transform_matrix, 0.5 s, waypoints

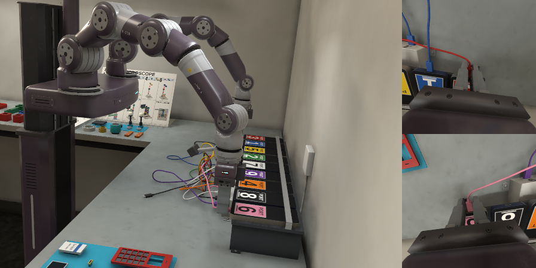R 521 -385 97, 1 1 -100, 1 100 1, 22. L 527 302 99, -1 -1 -100, 1 100 -1, 12. Base. Camera 559 -1284 523, -12 96 -26, 99 14 8
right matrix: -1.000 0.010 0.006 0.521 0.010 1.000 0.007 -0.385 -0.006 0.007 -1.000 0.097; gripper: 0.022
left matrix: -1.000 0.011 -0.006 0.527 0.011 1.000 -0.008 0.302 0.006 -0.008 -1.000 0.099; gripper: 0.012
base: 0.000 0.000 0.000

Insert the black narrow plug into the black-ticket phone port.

right matrix: -0.998 0.063 0.002 0.514 0.063 0.998 0.005 -0.381 -0.002 0.005 -1.000 0.118
left matrix: -1.000 0.009 0.005 0.531 0.009 1.000 -0.007 0.303 -0.005 -0.007 -1.000 0.099; gripper: 0.000
